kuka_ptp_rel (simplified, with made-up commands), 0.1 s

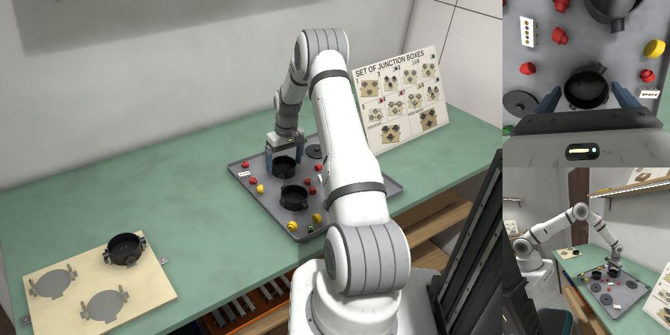R joints 76 56 82 0 42 -19, 211 -608 34, 0 0 -100, 83 55 0, 98. Torso joints 545. Base. Camera 189 457 824, 9 -79 -60, -99 -12 0

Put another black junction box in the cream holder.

PTP_REL {A1 -0.02, A2 0.03, A3 -0.01, A4 -0.01, A5 0.02, A6 0.52}
GRIP(74.7)
